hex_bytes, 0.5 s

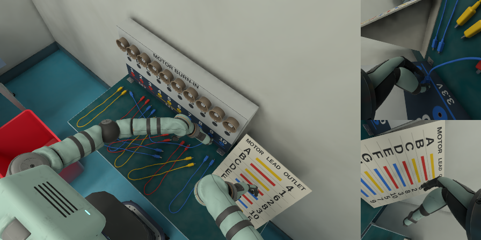R 237 790 102, 36 82 -45, 78 0 62, 81, tips 13 -10 103, 18 89 104, 3 90 105. L 166 1002 420, 37 81 45, -77 0 64, 12, tips 13 -22 104, 13 -57 105, 5 -36 61. Base. Camera 1075, 3 89 45, 100 -4 0

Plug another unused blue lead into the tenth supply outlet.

7FF7FB7FD80080080000080080080080080080080080080088781066F7F18247E4DA48008008008008008008007EF80F800800800
